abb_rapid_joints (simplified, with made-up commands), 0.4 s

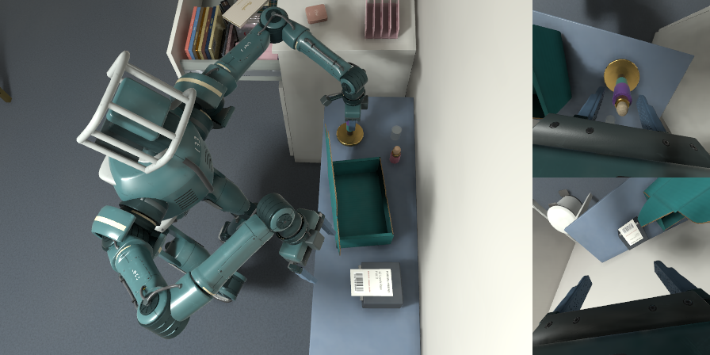R joints 124 26 -95 89 -83 89 -117, 523 -90 386, 44 0 -90, 0 100 0, 110. L joints 93 78 -99 99 89 -83 40, 420 441 107, 1 1 -100, -31 95 0, 57. Torso joints 356. Base. Camera 653 -362 1456, -27 34 -90, 91 40 -13
T_ROB_R: MoveAbsJ [123.5,26.2,-94.6,89.2,-83.2,88.8,-117.4], v10, fine, tool0;
T_ROB_R: g_MoveTo 110.0;
T_ROB_L: MoveAbsJ [92.6,78.1,-99.5,99.3,88.7,-82.7,39.6], v10, fine, tool0;
T_ROB_L: g_MoveTo 56.9;
Set_torso [356.1];
Set_base [0.0,0.0,0.0];

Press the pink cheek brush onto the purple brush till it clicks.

T_ROB_R: MoveAbsJ [123.5,26.1,-94.6,89.0,-83.1,88.9,-117.5], v10, fine, tool0;
T_ROB_L: MoveAbsJ [99.3,73.1,-102.6,92.9,89.6,-83.4,41.2], v150, fine, tool0;
